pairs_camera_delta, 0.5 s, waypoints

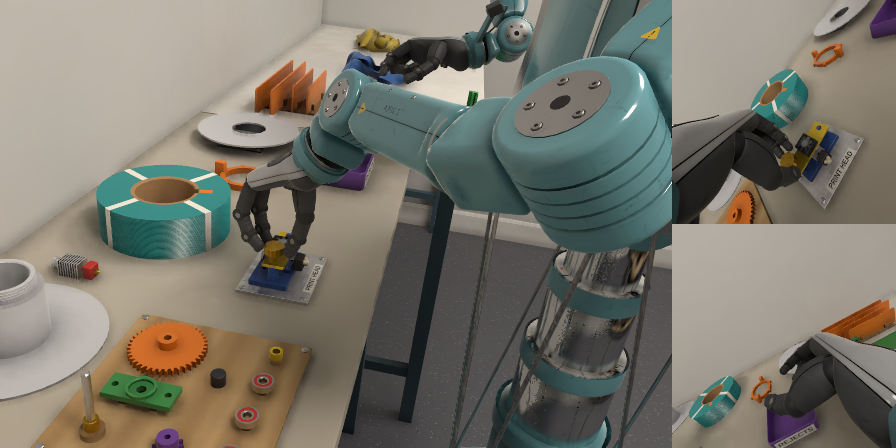R 106 -260 1080, -66 61 -44, -72 -36 59, 22, tips 15 21 124, 15 73 125, 6 44 74. L -73 23 768, -9 88 46, 85 31 -42, 24, tips 15 -27 124, 22 -66 125, 4 -66 125. Base. Camera 450, 9 -88 -46

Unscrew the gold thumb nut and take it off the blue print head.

R: position x=+0 y=+0 z=+0 grip=+1 thumb thumb_x=+0 thumb_y=+0 thumb_z=+0 index index_x=+0 index_y=+0 index_z=+0 middle middle_x=+0 middle_y=+0 middle_z=+1 | L: position x=+0 y=+1 z=-3 rotation rx=-3.9 ry=+38.3 rz=+19.7 grip=+1 thumb thumb_x=+0 thumb_y=+1 thumb_z=+0 index index_x=-1 index_y=-1 index_z=+0 middle middle_x=+0 middle_y=+0 middle_z=+0 | base forward=+0 left=+0 turn_left=+0.0
